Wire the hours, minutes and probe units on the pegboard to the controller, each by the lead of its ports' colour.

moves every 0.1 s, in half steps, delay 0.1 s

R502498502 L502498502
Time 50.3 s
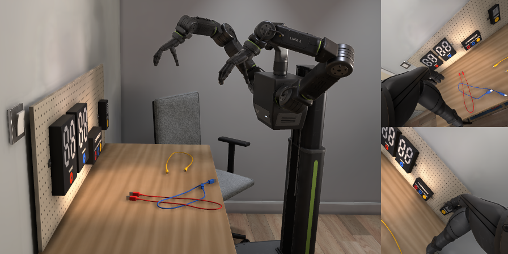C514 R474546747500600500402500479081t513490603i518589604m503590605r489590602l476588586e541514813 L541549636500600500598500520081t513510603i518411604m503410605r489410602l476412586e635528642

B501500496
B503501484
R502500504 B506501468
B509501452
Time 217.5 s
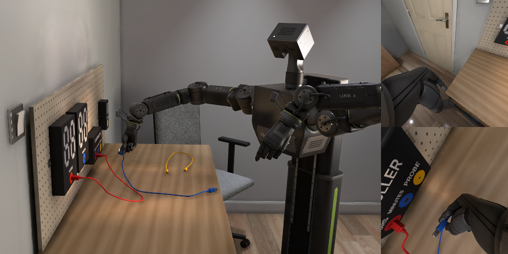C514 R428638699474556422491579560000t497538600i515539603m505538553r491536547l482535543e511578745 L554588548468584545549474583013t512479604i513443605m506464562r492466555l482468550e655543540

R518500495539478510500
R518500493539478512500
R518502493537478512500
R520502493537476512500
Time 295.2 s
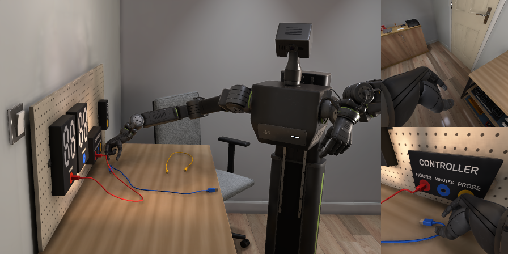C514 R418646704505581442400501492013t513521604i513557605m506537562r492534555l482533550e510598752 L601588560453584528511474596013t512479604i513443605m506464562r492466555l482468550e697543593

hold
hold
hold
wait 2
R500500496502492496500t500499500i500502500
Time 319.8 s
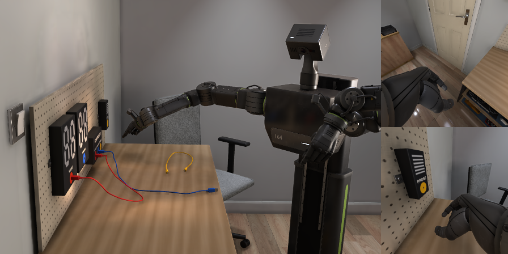C514 R425630745433574507503493600014t513521604i513558605m505536563r492533556l482533550e523578743 L584589542462584539535474590013t512479604i513443605m506464562r492466555l482468550e684543549

hold
hold
hold
hold
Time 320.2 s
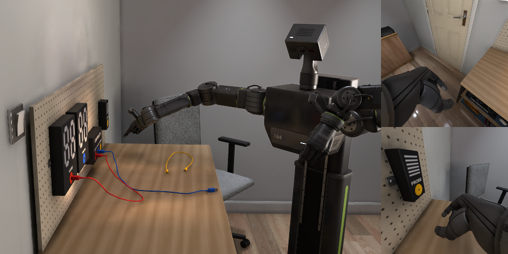C514 R427630748433574508505493600014t513521604i513558605m505536563r492533556l482533550e523578743 L582588543462584540537474589013t512479604i513443605m506464562r492466555l482468550e683543548

hold
hold
hold
hold
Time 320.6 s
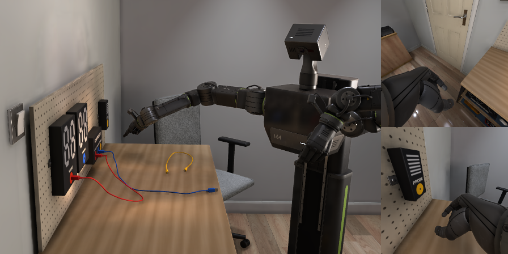C514 R426630747433574508505493600014t513521604i513558605m505536563r492533556l482533550e523578743 L581588542463584540537474589013t512479604i513443605m506464562r492466555l482468550e683543548

hold
hold
R502498498
R505502490500496494500
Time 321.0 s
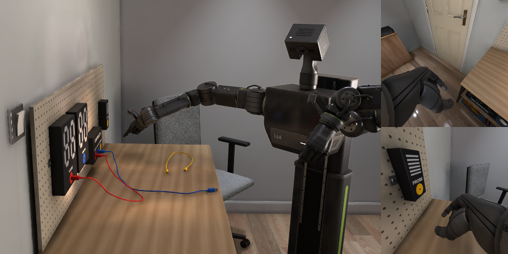C514 R426630747433574508505493600014t513521604i513558605m505536563r492533556l482533550e523578743 L581588542462584540537474589013t512479604i513443605m506464562r492466555l482468550e682543548

R506506472499488486500
R507514450497478476500
R511520427498468464500
R518524403497456454500
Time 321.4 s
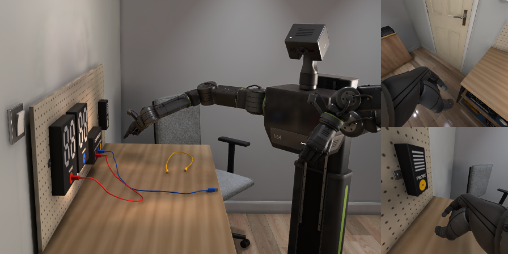C514 R427631743438578504499493600014t513521604i513558605m505536563r492533556l482533550e522578742 L581588542462584540537474589013t512479604i513443605m506464562r492466555l482468550e683543548

R527528381497444446500
R541530360496430440500
R556530343496416434500
R574528332494400432500
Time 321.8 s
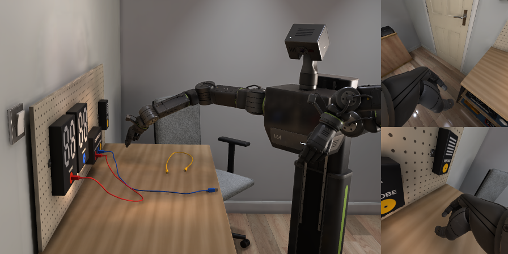C514 R431637723465593488467500594014t513521604i513558605m505536563r492533556l482533550e520577740 L581588542462584540537474589013t512479604i513443605m506464562r492466555l482468550e683543548

R591522325490388431500
R609518326488376433500
R624510333484366437500
R638502344477360443500
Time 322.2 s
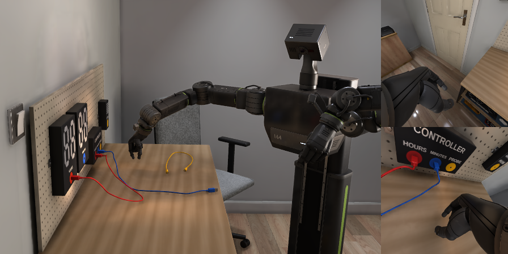C514 R445641697510597479427521565014t513521604i513558605m505536563r492533556l482533550e516576737 L581588542462584540537474589013t512479604i513443605m506464562r492466555l482468550e683543548

R645490355469356450500
R650480369461358456500
R647470383454360463500
R644464399446366471500e483512479 Le500498500
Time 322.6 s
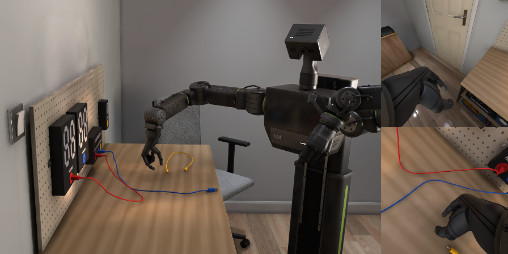C514 R473641668556583499419554479014t513521604i513558605m505536563r492533556l482533550e513576733 L581588542462584540537474589013t512479604i513443605m506464562r492466555l482468550e683543548

R636458412441376476500
R625460427437388480500
R610460441437402484500
R593466456439418486500
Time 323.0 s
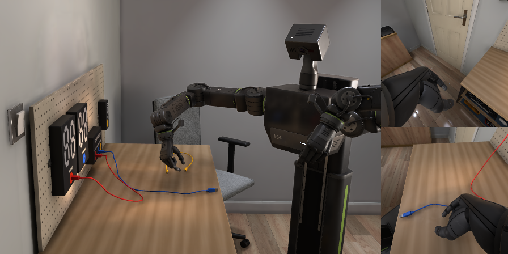C514 R497634653560577520469545416014t513521604i513558605m505536563r492533556l482533550e510578730 L581588542462584540537474589013t512479604i513443605m506464562r492466555l482468550e683543548

R576472465445434489500
R560480474452448491500
R543486481460462492500
R531490488470474494500
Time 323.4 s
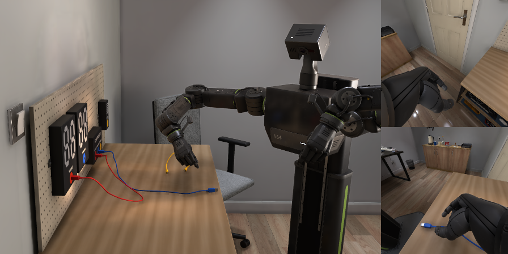C514 R511629646557580519513515402014t513521604i513558605m505536563r492533556l482533550e508579728 L581588542462584540537474589013t512479604i513443605m506464562r492466555l482468550e683543548

R520494493480484497500
R510496497
hold
hold
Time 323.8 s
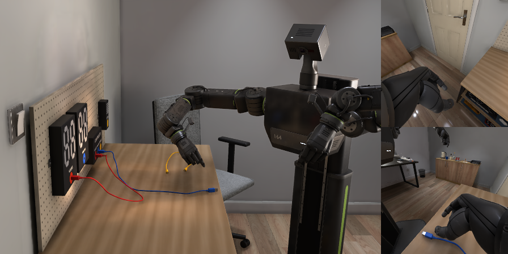C514 R515628644557581515525501403014t513521604i513558605m505536563r492533556l482533550e508580727 L581588542462584540537474589013t512479604i513443605m506464562r492466555l482468550e683543548

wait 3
R502500502
hold
hold
R500510502
R498522500
R498546500
